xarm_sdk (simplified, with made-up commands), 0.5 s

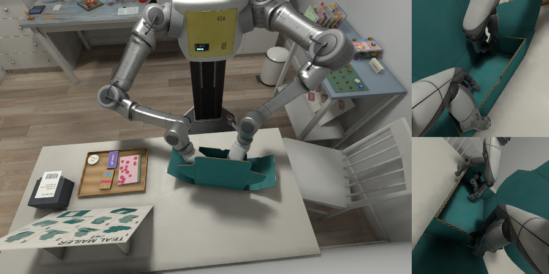R 648 -102 40, 24 -12 -96, 48 88 1, 0, tips 18 42 121, 20 56 123, 7 48 68, -11 47 60. L 594 64 31, -16 12 -98, -81 55 19, 46, tips 12 -10 133, 16 -96 136, 7 -47 78, -11 -43 70. Base. Camera 963 -89 873, -51 3 -86, 8 100 -1
right.set_servo_cartesian([648.3, -101.6, 39.9, 179.4, 15.4, 151.1])
right.set_gripper_position(0)
right.move_thumb(18.4, 42.4, 121.5)
right.move_index(19.7, 56.1, 122.7)
right.move_middle(6.9, 48.3, 68.0)
right.move_ring(-10.7, 46.9, 60.2)
left.set_servo_cartesian([594.3, 63.7, 31.0, 168.8, 0.6, -124.3])
left.set_gripper_position(373)
left.move_thumb(12.0, -9.8, 133.0)
left.move_index(16.0, -96.1, 136.0)
left.move_middle(6.8, -47.0, 78.5)
left.move_ring(-10.6, -43.2, 69.9)
base.move(0.0, 0.0, 0.0)

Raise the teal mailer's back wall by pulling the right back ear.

right.set_servo_cartesian([647.9, -102.7, 31.4, 179.7, 15.2, 151.3])
right.move_thumb(20.7, 64.1, 111.1)
right.move_index(23.6, 36.7, 109.6)
right.move_middle(6.9, 48.1, 68.2)
right.move_ring(-10.7, 46.2, 60.3)
left.set_servo_cartesian([593.4, 70.4, 62.0, 173.6, 2.2, -105.6])
left.set_gripper_position(368)
left.move_thumb(11.2, -5.5, 132.9)
left.move_index(16.3, -94.0, 134.2)
left.move_middle(6.8, -47.1, 80.3)
left.move_ring(-10.6, -43.5, 71.2)
base.move(-0.1, 0.1, 0.0)
